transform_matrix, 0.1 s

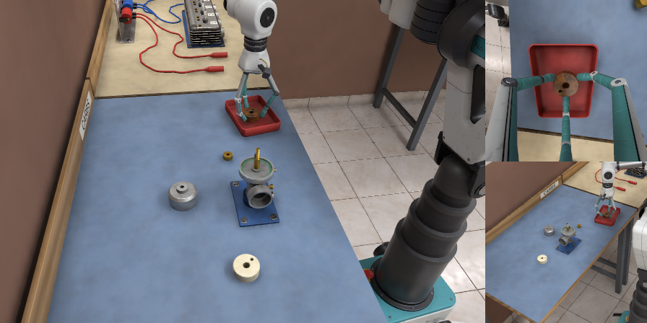R 405 -404 26, 0 0 -100, 91 -42 0, 47, tips 0 -31 199, 26 15 199, -25 14 199. Camera 711 479 647, -23 -72 -66, -96 28 4
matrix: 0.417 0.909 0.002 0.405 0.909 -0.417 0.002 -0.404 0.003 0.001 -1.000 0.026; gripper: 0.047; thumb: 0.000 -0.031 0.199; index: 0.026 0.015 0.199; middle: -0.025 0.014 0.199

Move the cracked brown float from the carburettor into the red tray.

matrix: 0.417 0.909 0.002 0.405 0.909 -0.417 0.002 -0.405 0.003 0.001 -1.000 0.020; gripper: 0.033; thumb: 0.000 -0.023 0.198; index: 0.016 0.008 0.196; middle: -0.014 0.009 0.196
